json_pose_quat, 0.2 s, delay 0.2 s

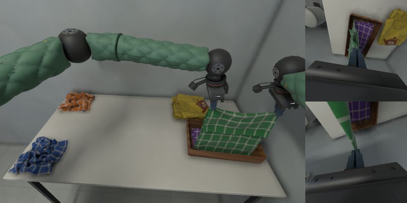R 914 -560 319, 18 -29 -94, 92 38 6, 3. L 816 -317 320, 13 -17 -98, 93 37 6, 2. Base. Camera 264 -315 745, 68 36 -64, 48 -88 2
{"right": {"position": [0.914, -0.560, 0.319], "rotation": [0.159, 0.553, 0.814, -0.072], "gripper": 0.003}, "left": {"position": [0.816, -0.317, 0.320], "rotation": [0.103, 0.560, 0.822, -0.033], "gripper": 0.002}, "base": [0.000, 0.000, 0.000]}

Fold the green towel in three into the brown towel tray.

{"right": {"position": [0.950, -0.546, 0.288], "rotation": [0.149, 0.551, 0.816, -0.088], "gripper": 0.005}, "left": {"position": [0.851, -0.301, 0.289], "rotation": [0.090, 0.560, 0.822, -0.052], "gripper": 0.001}}
